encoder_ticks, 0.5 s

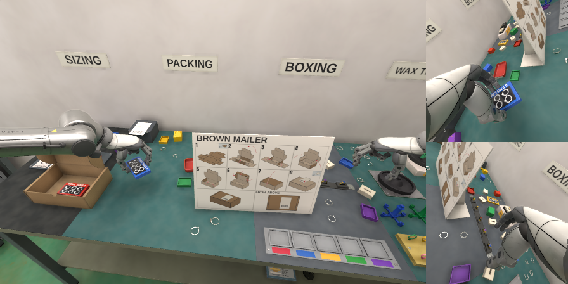R joints 53 80 -53 92 107 -52 -29, 667 -441 990, 2 1 -100, 69 72 2, 75, tips 11 5 134, 25 97 136, 7 97 135, -11 43 71. L joints 65 88 -80 119 84 -31 6, 596 355 962, 2 -1 -100, -75 66 -2, 51, tips 13 -16 134, 26 -83 135, 7 -83 135, -11 -47 60. Torso joints 734. Base. Head 9 37. Camera 141 13 1447, 79 12 -60, 15 -99 0
2653,2957,1449,3100,3263,1458,1723,75,11,5,134,25,97,136,7,97,135,-11,43,71,2784,3053,1137,3398,3006,1696,2116,51,13,-16,134,26,-83,135,7,-83,135,-11,-47,60,734,0,0,2048,2145,2468

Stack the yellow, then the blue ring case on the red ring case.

2653,2956,1448,3100,3262,1458,1724,75,11,6,134,25,96,135,7,96,135,-11,43,71,2784,3053,1137,3398,3006,1696,2116,36,12,-31,132,25,-77,134,7,-75,133,-11,-47,60,734,12,-100,2251,2144,2468
